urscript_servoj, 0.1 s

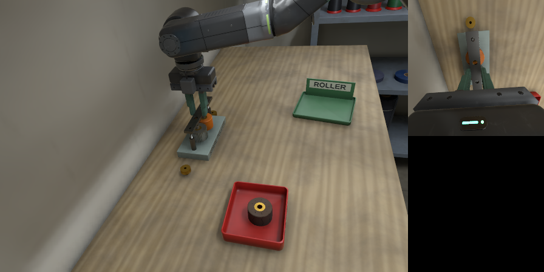R joints -7 61 37 0 82 -85, 767 22 100, 0 0 -100, -100 -4 0, 23. Torso joints 415. Base. Camera 461 625 526, 36 -71 -61, -93 -35 -14
servoj([-0.1247, 1.0695, 0.6428, -0.0022, 1.4306, -1.4875])
rq_move(201)
set_torso([0.415])
set_base([0.000, 0.000, 0.0000])

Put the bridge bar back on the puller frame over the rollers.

servoj([-0.1258, 1.0707, 0.6484, -0.0021, 1.4234, -1.4863])
rq_move(255)
